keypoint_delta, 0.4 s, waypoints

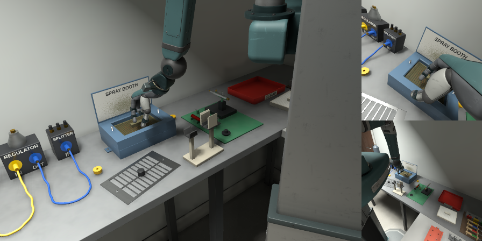R -171 478 856, -22 96 -20, -67 1 74, 19, tips 15 23 124, 15 70 126, 6 44 74. Camera 590, -3 49 87, 100 7 0

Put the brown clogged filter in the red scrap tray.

R499507586484499507498498506t500500500i500500500m499500500
